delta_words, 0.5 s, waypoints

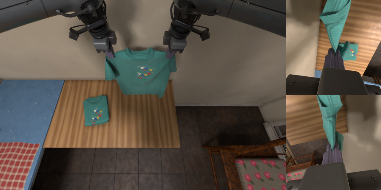R 120 382 370, -3 99 14, 0 -14 99, 2. L -143 381 371, 3 99 14, 0 14 -99, 2. Base. Head 0 66. Camera 925, 0 91 41, 100 0 0

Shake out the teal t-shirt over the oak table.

R up 28 tipaway 0 close 2 L up 29 tipaway 0 close 2 B500500500
